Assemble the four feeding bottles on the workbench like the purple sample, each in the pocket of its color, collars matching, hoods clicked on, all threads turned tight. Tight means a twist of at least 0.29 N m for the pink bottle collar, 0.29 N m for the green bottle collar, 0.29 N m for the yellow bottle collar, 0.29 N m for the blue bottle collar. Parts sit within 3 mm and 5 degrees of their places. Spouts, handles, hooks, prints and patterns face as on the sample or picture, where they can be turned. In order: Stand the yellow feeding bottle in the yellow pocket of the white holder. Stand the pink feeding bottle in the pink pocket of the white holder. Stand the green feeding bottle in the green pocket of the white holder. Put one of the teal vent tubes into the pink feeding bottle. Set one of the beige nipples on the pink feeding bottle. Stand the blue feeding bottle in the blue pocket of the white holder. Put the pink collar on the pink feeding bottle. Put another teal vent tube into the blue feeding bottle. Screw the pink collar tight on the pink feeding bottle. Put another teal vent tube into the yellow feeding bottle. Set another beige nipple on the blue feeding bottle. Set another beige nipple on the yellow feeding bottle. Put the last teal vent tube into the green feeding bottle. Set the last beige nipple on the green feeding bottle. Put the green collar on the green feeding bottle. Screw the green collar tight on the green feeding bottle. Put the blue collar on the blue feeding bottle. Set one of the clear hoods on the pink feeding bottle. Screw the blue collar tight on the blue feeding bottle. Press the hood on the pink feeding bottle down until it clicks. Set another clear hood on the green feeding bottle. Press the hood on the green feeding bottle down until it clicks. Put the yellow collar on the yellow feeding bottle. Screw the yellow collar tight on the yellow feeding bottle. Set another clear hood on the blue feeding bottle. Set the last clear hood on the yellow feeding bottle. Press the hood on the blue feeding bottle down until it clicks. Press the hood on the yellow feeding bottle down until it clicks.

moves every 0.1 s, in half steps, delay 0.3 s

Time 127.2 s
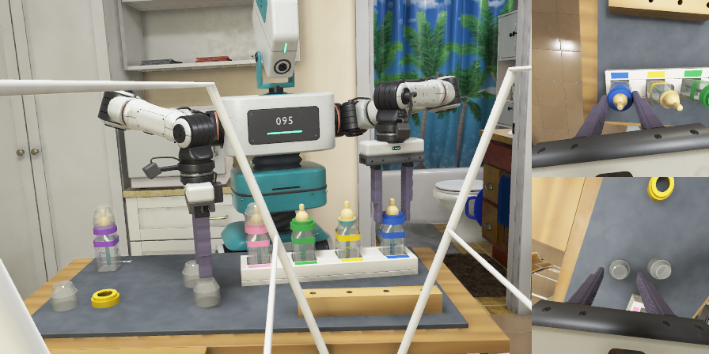C511 R465589482500600500479500598070e416512538 L565579515500600501400500494052e612514573

L500504498500518500500
hold
hold
L500500500500500500500
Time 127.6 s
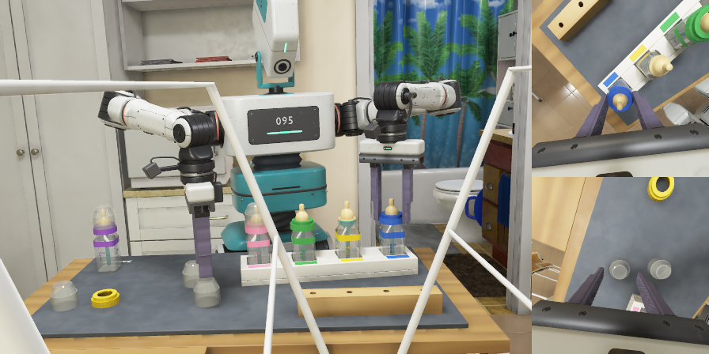C511 R465589482500600500479500598070e416512538 L565579515500600500417500556052e613516573

hold
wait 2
R502512500 L500502498500498500511
R502528498 L500504498500490500500
R502546498 L500504498500458500500
